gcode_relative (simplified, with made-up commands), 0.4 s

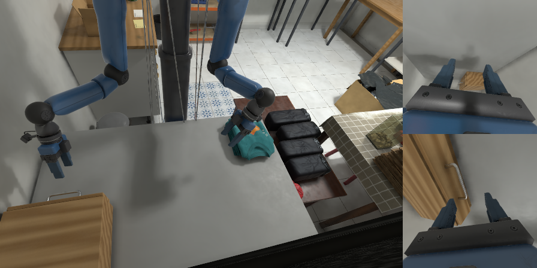R 484 -424 170, 44 6 -89, -90 -2 -45, 62. L 384 217 209, 27 -51 -82, 95 27 15, 61. Base. Camera 854 -11 900, -58 13 -81, 9 99 10

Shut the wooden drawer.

T1 G91 G1 X-34.6 Y24.7 Z31.6 A0.7 B4.5 C-3.2 S70.1
T2 G91 G1 X-0.1 Y0.2 Z0.1 A0.0 B0.0 C0.0 S70.1
